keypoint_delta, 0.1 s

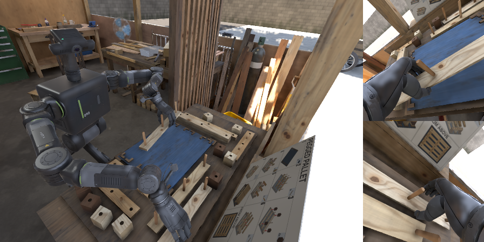R 17 664 290, 0 100 -1, 80 0 -60, 57, tips 15 11 124, 21 83 126, 4 83 125, -12 83 122, -27 85 109. L -64 624 847, 4 99 -10, -90 8 43, 45, tips 15 -18 124, 20 -77 125, 4 -78 125, -12 -78 121, -27 -74 109. Base. Camera 726, 3 58 82, 100 -5 0

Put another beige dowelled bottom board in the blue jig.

R500500500503501497496501503t500500500i500500500m500500500r500500500l500500500 L468513477517498495483499496t500476495i500513498m500507498r500504499l500500500 B500500500
